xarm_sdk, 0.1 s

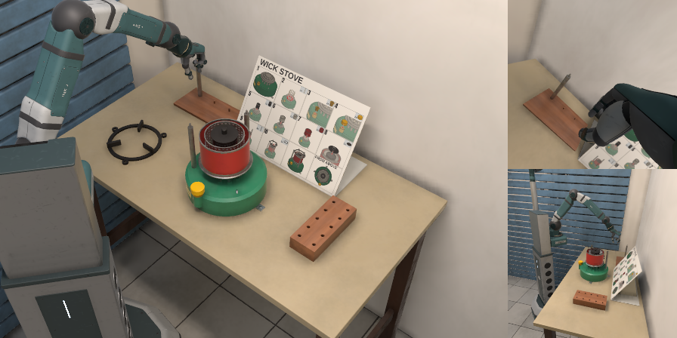R 486 -435 235, 2 -2 -100, 68 -73 3, 15, tips 15 26 124, 15 68 125, 6 43 74. Base. Camera -1178 -327 1427, 70 -13 -70, -18 -98 0
arm.set_servo_cartesian([486.1, -434.7, 235.2, 178.5, 0.1, 43.1])
arm.set_gripper_position(135)
arm.move_thumb(14.8, 25.6, 124.3)
arm.move_index(15.2, 68.1, 125.4)
arm.move_middle(6.4, 43.5, 74.0)
base.move(0.0, 0.0, 0.0)

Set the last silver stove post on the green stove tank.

arm.set_servo_cartesian([543.9, -442.2, 225.1, 177.8, 0.2, 46.1])
arm.set_gripper_position(136)
arm.move_thumb(15.0, 25.3, 124.3)
arm.move_index(15.1, 67.8, 125.4)
arm.move_middle(6.3, 43.4, 74.0)
